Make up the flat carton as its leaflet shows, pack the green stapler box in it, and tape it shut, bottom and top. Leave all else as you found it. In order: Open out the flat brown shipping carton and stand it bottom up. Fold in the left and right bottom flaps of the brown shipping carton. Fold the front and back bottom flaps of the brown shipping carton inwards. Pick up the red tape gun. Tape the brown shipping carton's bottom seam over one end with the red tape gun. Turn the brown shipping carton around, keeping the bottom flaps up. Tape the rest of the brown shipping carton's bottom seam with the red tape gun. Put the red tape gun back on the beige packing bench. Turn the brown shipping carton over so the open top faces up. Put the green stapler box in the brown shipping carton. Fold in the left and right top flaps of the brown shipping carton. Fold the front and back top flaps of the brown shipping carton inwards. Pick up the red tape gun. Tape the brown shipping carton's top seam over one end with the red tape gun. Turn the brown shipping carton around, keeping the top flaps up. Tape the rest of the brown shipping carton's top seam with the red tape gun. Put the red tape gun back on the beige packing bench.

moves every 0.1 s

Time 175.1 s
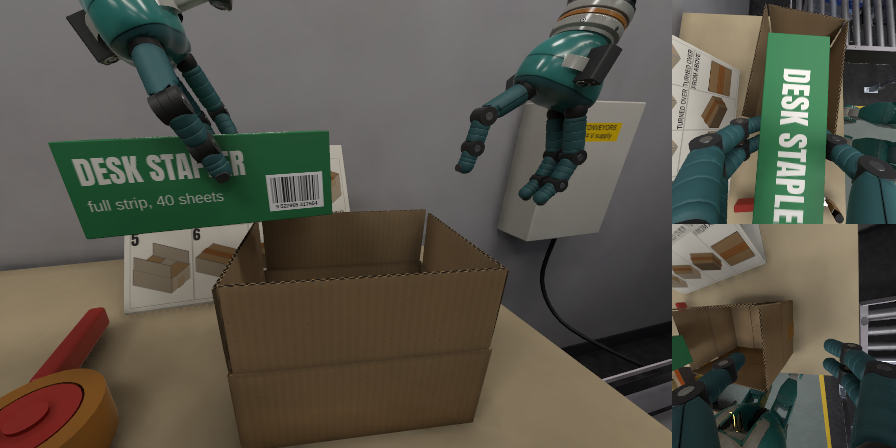C521 R549513328463593496592537510087t500448646i512551647m488552647e606485270 L474507314541591510523500403052t500542646i512473647m488473647e391476269 E500520

L553501503500506500500
L553501503500506499500
L553502504501506499500
L542501503501504500500
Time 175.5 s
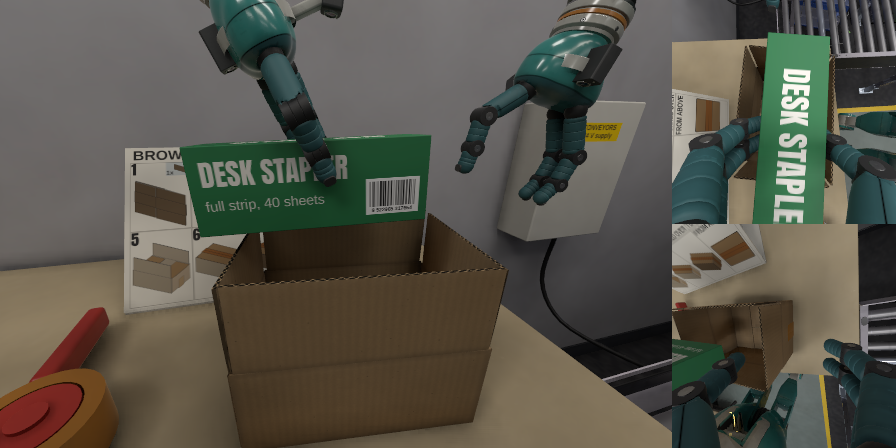C521 R549513328463593496592537510087t500448646i512551647m488552647e606485270 L497508315542591506514500401052t500542646i512473647m488473647e410477280 E500520

L520500502
hold
hold
L499498499
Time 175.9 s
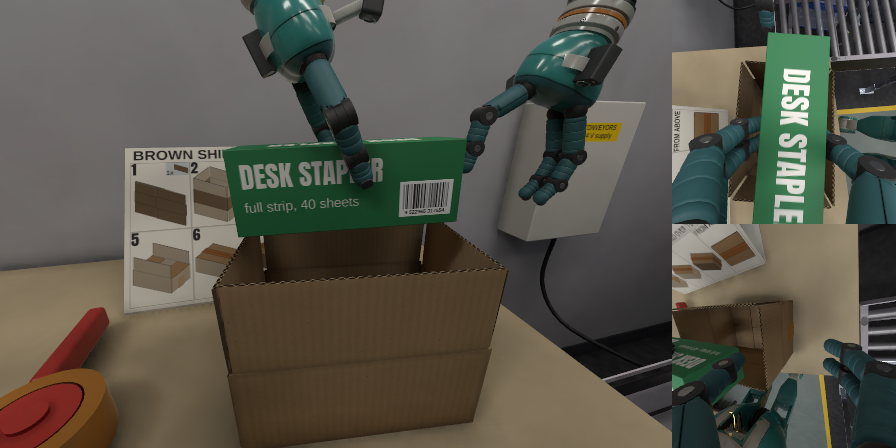C521 R549513328463593496592537510087t500448646i512551647m488552647e606485270 L503509316542591506513500401052t500542646i512473647m488473647e414476281 E500520

L502504500500501500500
L507516501
L507528502
L504533501
